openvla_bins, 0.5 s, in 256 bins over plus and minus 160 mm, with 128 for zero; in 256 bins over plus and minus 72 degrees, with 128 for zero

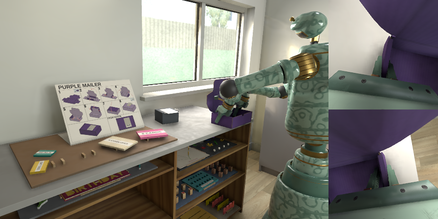R 516 33 1610, -26 85 46, 75 -12 65, 22. L 350 74 1458, -32 76 56, 75 -15 64, 9. Base. Camera 440, 1 -97 -23

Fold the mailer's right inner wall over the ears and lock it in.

128 128 128 128 128 128 20 120 125 128 128 128 128 1 128 128 128
